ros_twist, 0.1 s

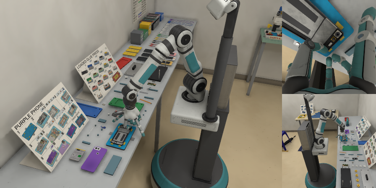R 387 283 26, -1 -6 -100, -30 -95 6, 17, tips 0 -19 136, 109 -35 133, 9 13 133, -9 13 133, -112 -36 130. Base. Camera 18 1341 1033, 23 -79 -57, -96 -29 1

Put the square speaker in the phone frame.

twist: {linear: {x: 0.003, y: -0.006, z: 0.003}, angular: {x: 0.00, y: 0.00, z: 0.00}}
gripper: {position: 0.015}
thumb: {thumb_x: 0.000, thumb_y: 0.000, thumb_z: 0.000}
index: {index_x: 0.000, index_y: 0.000, index_z: 0.000}
middle: {middle_x: 0.000, middle_y: 0.000, middle_z: 0.000}
ring: {ring_x: 0.000, ring_y: 0.000, ring_z: 0.000}
little: {little_x: 0.000, little_y: 0.000, little_z: 0.000}
cmd_vel: {linear: {x: 0.000, y: 0.000}, angular: {z: 0.00}}
